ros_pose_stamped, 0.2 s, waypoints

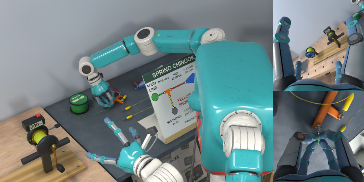R 479 -406 25, -42 6 -90, -63 70 34, 7, tips 0 -9 121, 12 0 122, 0 12 122, -11 0 122. L 394 322 431, 66 -75 -7, -74 -67 5, 126, tips 0 73 123, 73 0 123, 0 -73 123, -73 0 123. Base. Camera 278 1261 1258, 4 -82 -57, -100 -3 -3
right_pose: {position: {x: 0.4794, y: -0.4061, z: 0.0254}, orientation: {x: 0.373, y: -0.902, z: -0.110, w: 0.189}}
right_gripper: {position: 0.0070}
right_thumb: {thumb_x: 0.0000, thumb_y: -0.0088, thumb_z: 0.1208}
right_index: {index_x: 0.0118, index_y: 0.0000, index_z: 0.1216}
right_middle: {middle_x: 0.0000, middle_y: 0.0116, middle_z: 0.1220}
right_ring: {ring_x: -0.0106, ring_y: 0.0000, ring_z: 0.1222}
left_pose: {position: {x: 0.3938, y: 0.3222, z: 0.4311}, orientation: {x: 0.674, y: -0.284, z: 0.615, w: 0.293}}
left_gripper: {position: 0.1261}
left_thumb: {thumb_x: 0.0000, thumb_y: 0.0727, thumb_z: 0.1231}
left_index: {index_x: 0.0728, index_y: 0.0000, index_z: 0.1231}
left_middle: {middle_x: 0.0000, middle_y: -0.0728, middle_z: 0.1231}
left_ring: {ring_x: -0.0728, ring_y: 0.0000, ring_z: 0.1231}
base: {forward: 0.0000, left: 0.0000, turn_left: 0.000}

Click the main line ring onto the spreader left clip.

right_pose: {position: {x: 0.4859, y: -0.4010, z: 0.0234}, orientation: {x: 0.373, y: -0.902, z: -0.110, w: 0.190}}
right_gripper: {position: 0.0000}
right_thumb: {thumb_x: 0.0000, thumb_y: 0.0080, thumb_z: 0.1099}
right_index: {index_x: -0.0122, index_y: 0.0000, index_z: 0.1045}
right_middle: {middle_x: 0.0000, middle_y: -0.0114, middle_z: 0.1059}
right_ring: {ring_x: 0.0134, ring_y: 0.0000, ring_z: 0.1052}
left_pose: {position: {x: 0.3939, y: 0.3222, z: 0.4310}, orientation: {x: 0.674, y: -0.284, z: 0.615, w: 0.293}}
base: {forward: 0.0002, left: -0.0001, turn_left: 0.000}
